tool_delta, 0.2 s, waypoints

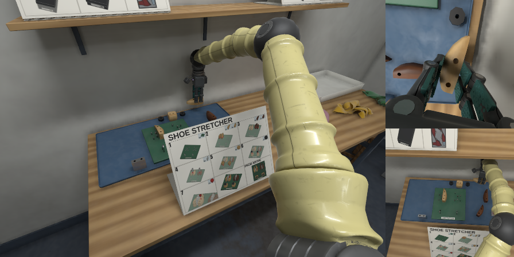R 29 528 933, 0 100 1, -21 -1 98, 30. Base. Head -31 39. Camera 639, 0 63 77, 100 0 0

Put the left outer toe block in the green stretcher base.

R549468487501500526471 B500500500
